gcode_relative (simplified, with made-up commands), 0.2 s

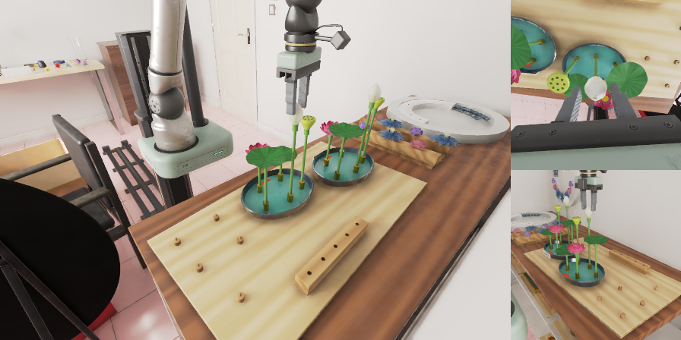R 506 142 321, 0 0 -100, 24 -97 0, 43. Camera 894 -286 532, -65 50 -56, 62 78 -3

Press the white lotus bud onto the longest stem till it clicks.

G91 G1 X-0.1 Y0.0 Z17.2
